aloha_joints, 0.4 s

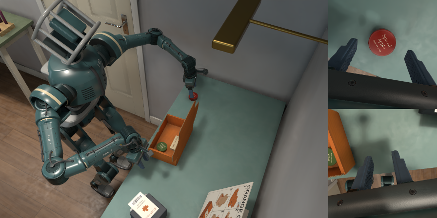R joints 84 47 -86 109 76 -84 58, 480 -179 933, 22 3 -98, 8 -100 -1, 32. L joints 50 66 -55 98 68 -83 42, 475 392 863, 17 4 -99, 24 -97 0, 83. Torso joints 377. Base. Camera 867 -660 2061, -31 55 -78, 89 46 -3
[0.880, 1.153, -0.957, 1.718, 1.195, -1.447, 0.733, 0.75, 1.473, 0.816, -1.500, 1.901, 1.327, -1.461, 1.015, 0.30, 0.377, 0.000, 0.000, 0.000]

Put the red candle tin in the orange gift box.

[0.816, 1.119, -0.982, 1.662, 1.145, -1.357, 0.724, 0.75, 1.473, 0.817, -1.500, 1.902, 1.326, -1.461, 1.015, 0.30, 0.377, 0.000, 0.000, 0.000]
